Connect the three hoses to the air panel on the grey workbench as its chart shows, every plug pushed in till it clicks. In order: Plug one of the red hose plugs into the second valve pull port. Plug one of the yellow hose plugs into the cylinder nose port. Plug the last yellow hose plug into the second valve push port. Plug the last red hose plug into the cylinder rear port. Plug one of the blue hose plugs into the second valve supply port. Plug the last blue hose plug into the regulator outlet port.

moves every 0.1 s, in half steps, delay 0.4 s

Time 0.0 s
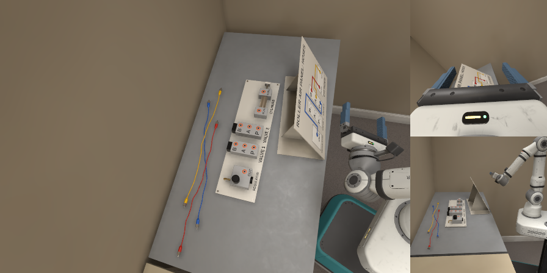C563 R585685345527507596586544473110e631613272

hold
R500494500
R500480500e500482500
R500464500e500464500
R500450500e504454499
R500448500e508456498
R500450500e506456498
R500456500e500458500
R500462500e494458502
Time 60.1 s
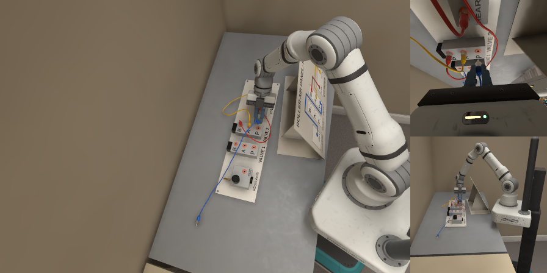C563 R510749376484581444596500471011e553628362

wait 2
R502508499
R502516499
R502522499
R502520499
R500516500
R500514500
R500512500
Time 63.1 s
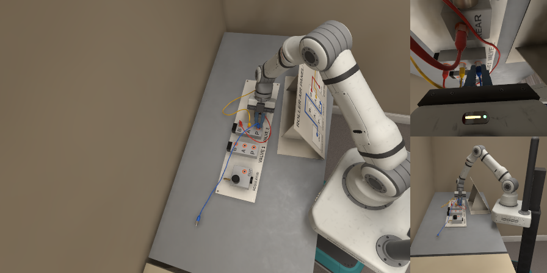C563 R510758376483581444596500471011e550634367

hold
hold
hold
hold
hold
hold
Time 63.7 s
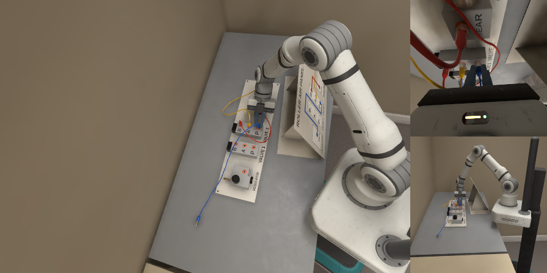C563 R510758376484581444596500472017e550633366

hold
hold
hold
hold
hold
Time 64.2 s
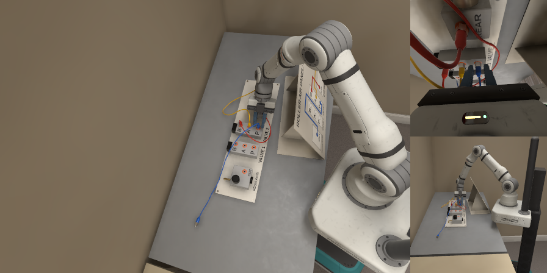C563 R510758376484582444596500472023e550633366

hold
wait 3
R504478513
R508454527
R512422542499502498500
R512402547497506497500
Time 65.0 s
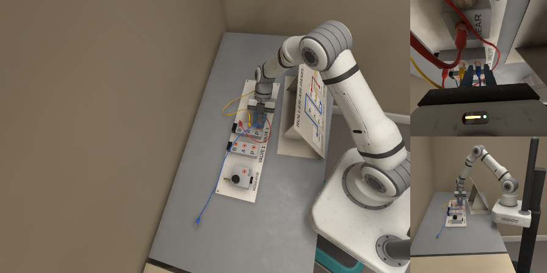C563 R510758376484582444596500472023e550633366

R507386544496512493500
R497380532492522488500
R483376511488534481500
R469380488484544475500
R455392461483552470500
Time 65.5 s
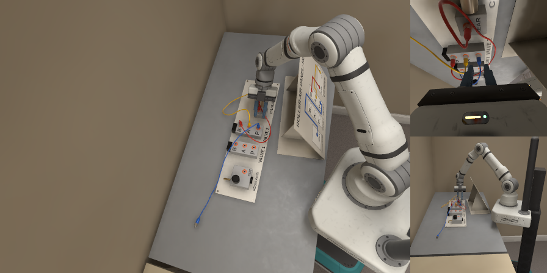C563 R512744384484581444595499470023e556627364

R443406440480558466522
R433424422477560465500
R430442410475560464500
R427460403474560462500
R428472398474560462500
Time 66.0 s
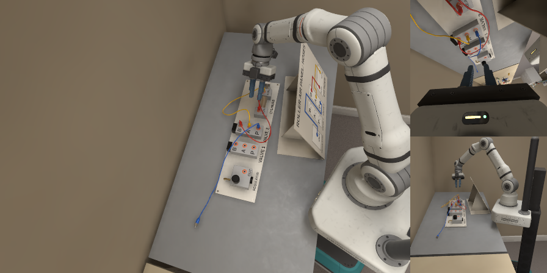C563 R506714384481579442579478443023e562616353

R428484396474560462500
R428494396472558462500
R428506396472558462500
R428512396472556460500
R431520393469556459500
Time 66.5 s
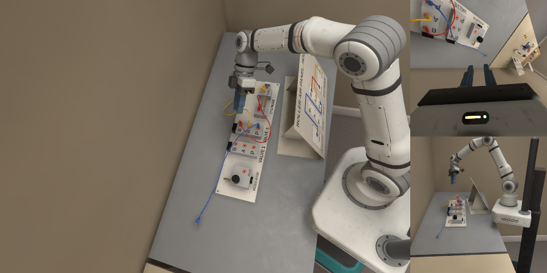C563 R489699361476575439527445421024e560609339

R431528395469556459500
R433538399469556459500
R435544400469554459500
R438554402469552459500
R439562406467552458500
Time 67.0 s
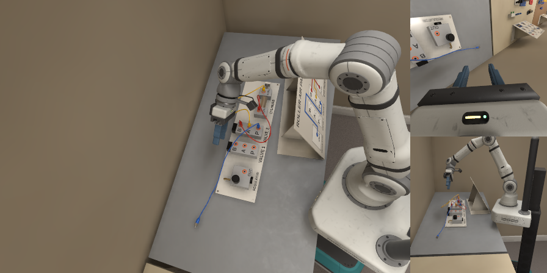C563 R473700336472571436471430435045e554608329

R442570411467552458500
R446576416466552456500
R450586421466550456500
R454594428467548458500
R460604437468542462500
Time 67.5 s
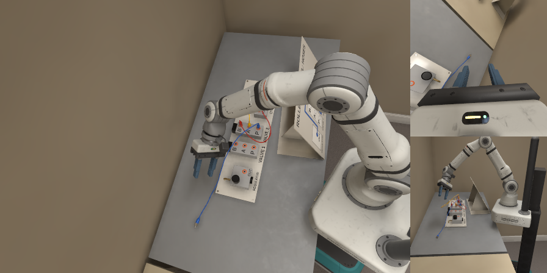C563 R456713306467565432420443484045e542613322

R468610447471536467500
R474614460479528473500
R481612470486520481500
R489596483493510490500
R495578491497506497500
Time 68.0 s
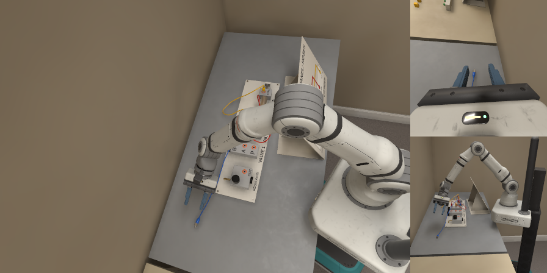C563 R444735286463560429408481533045e524627317

R497554497
R501538498500500500500
R500520500
hold
hold
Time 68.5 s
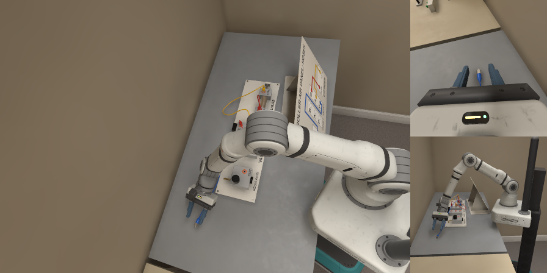C563 R440760279461558428412500548045e509645315

hold
hold
R501514498500494500484
R501526496500486500500
R501528498500488500500
R500522500
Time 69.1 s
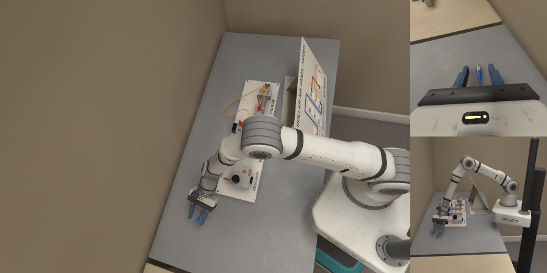C563 R440765278461558428412500548045e507650315

R502516499
R500514500
hold
R500506500
hold
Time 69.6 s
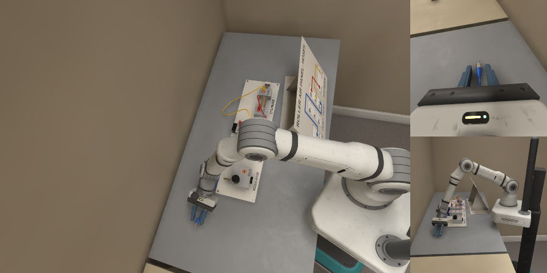C563 R440770278466558426409500542029e505655316

hold
R500506500502500501470
hold
hold
hold
hold
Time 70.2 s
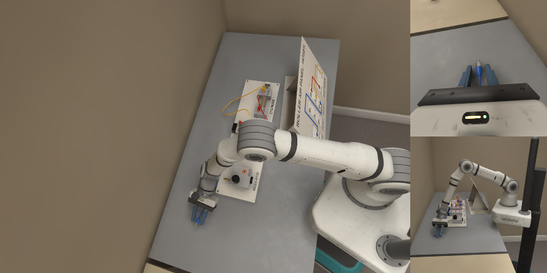C563 R440771278466557425409500542030e504656316

hold
hold
hold
hold
hold
R500492500
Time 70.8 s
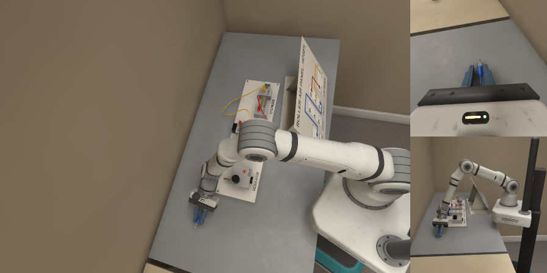C563 R441771278466557425409500542015e504656316

R501468502
R509436508507498502500
R525412520520496504500
R536412531539492505500
R545426539556488506500
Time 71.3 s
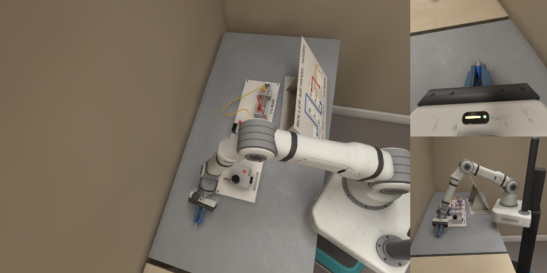C563 R440771278466557426409500542011e504655316

R551442545565484508500
R557454552569482507500
R557464552566482504500
R553472547558484499500
R548478544552484499500
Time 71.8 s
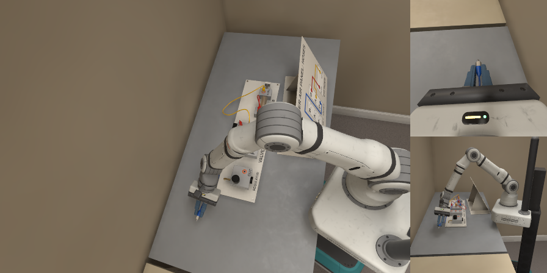C563 R447753284466573440408486535011e518632313

R543484539546486499500
R539490532537488497500
R536494529534488496500
R534494530532488495500
R534494530534488494500
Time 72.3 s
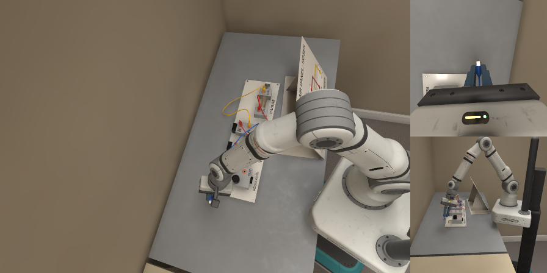C563 R460744297468593480405469508011e536615306

R539496532534488494500
R539496534536488494500
R542498536538488493500
R553502545547486488500
R565506556556482484500
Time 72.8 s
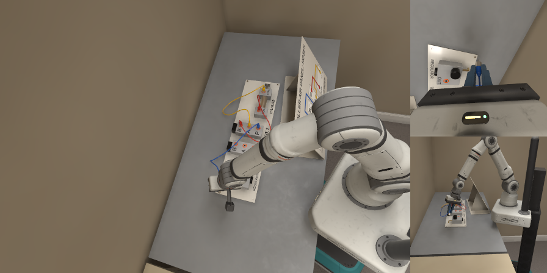C563 R470741306471595507405472487011e542610302

R568516559552484485500
R566528554540488488500
R549538538523494493500
R529540521
R513528509
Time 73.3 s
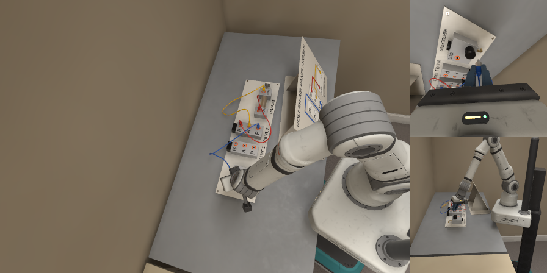C563 R483742317475589539406488467011e544609299

hold
hold
hold
hold
hold
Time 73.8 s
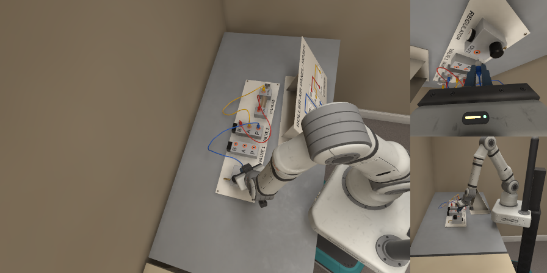C563 R493750326476581554408500460011e537614298

hold
hold
R501508502
R501516504
R501520504
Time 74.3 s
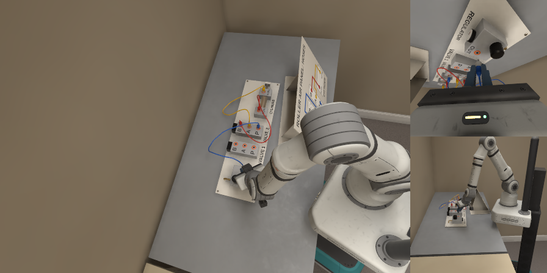C563 R493750326476581554408500460011e537614298

R501518502
R501516502
R500514500
R500512500
R500508500
